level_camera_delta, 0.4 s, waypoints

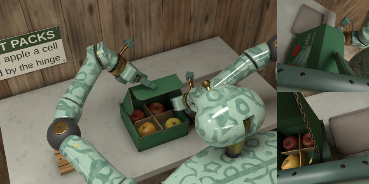R 114 946 944, -28 69 67, 92 -1 39, 2. L 1 815 915, 74 67 12, 38 -26 -89, 68. Base. Camera 1070, -3 69 73, 100 4 0

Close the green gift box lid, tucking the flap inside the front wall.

R500499501499500499526 L499520504500500501499 B500500500
